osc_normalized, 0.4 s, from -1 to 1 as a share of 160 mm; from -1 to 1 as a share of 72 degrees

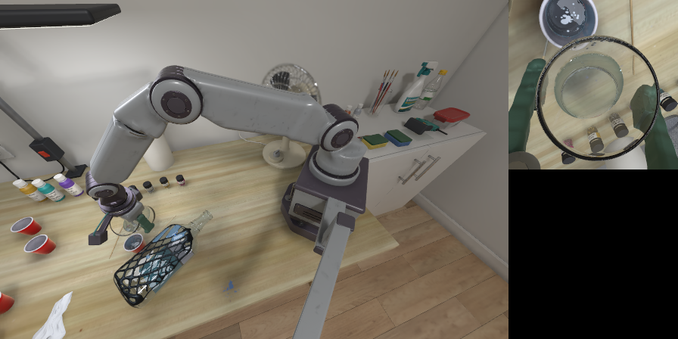R 469 335 85, 31 0 -95, 95 10 31, 87. Camera 38 388 548, 32 -62 -71, -89 -46 0

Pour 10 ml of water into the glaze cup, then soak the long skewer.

[-0.004, -0.003, 0.019, -0.024, 0.003, 0.062, -0.10]
